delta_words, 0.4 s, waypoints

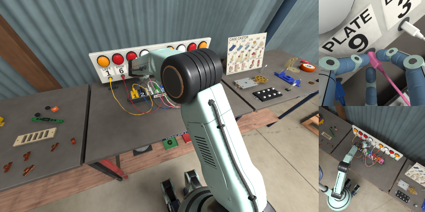R -91 442 678, 7 60 80, 57 63 -52, 18, tips 0 -13 143, 18 6 145, -18 8 145. Base. Head -18 50. Camera 567, 0 76 65, 100 0 0

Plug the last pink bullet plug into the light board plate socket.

R right 11 up 27 near 24 open 42t500472505i515513501m485510502 B500500500 E505498
